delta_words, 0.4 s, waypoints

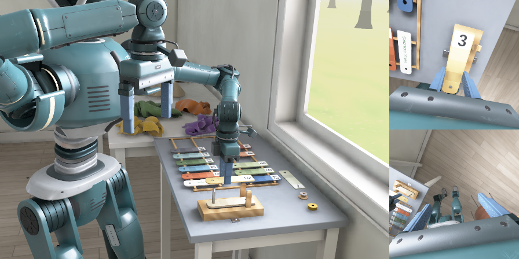R -86 256 796, 0 100 0, -53 0 -85, 110. L 108 556 1165, 0 100 0, 21 0 -98, 39. Base. Camera 668, 1 33 94, 100 -3 0

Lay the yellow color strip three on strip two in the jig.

R right 0 L right 5 down 7 near 18 tipaway 0 close 6 B500500500
